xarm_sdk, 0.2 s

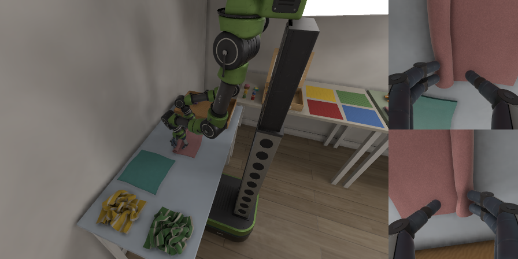R 402 -94 842, 7 0 -100, 100 0 7, 42, tips 0 -28 146, 12 30 147, -12 32 147. L 394 92 843, 7 0 -100, -100 -1 -7, 39, tips 0 28 146, 12 -29 146, -12 -29 147. Base. Camera -20 869 1760, 27 -70 -66, -93 -36 0
right.set_servo_cartesian([402.1, -93.5, 842.2, 176.0, -0.2, 90.1])
right.set_gripper_position(283)
right.move_thumb(0.0, -28.1, 145.6)
right.move_index(11.5, 29.8, 146.6)
right.move_middle(-11.5, 32.2, 146.7)
left.set_servo_cartesian([393.8, 92.4, 842.6, -175.8, 0.2, -89.6])
left.set_gripper_position(264)
left.move_thumb(0.0, 27.6, 145.5)
left.move_index(11.5, -28.8, 146.5)
left.move_middle(-11.5, -28.6, 146.5)
base.move(0.0, 0.0, 0.0)

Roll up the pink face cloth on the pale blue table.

right.set_servo_cartesian([411.2, -93.4, 844.5, 176.7, 0.0, 90.1])
right.set_gripper_position(259)
right.move_thumb(0.0, -28.3, 145.6)
right.move_index(11.5, 27.5, 146.6)
right.move_middle(-11.5, 27.5, 146.8)
left.set_servo_cartesian([402.0, 92.3, 845.0, -176.3, 0.3, -89.7])
left.set_gripper_position(253)
left.move_thumb(0.0, 27.7, 145.5)
left.move_index(11.5, -26.9, 146.5)
left.move_middle(-11.5, -27.1, 146.7)
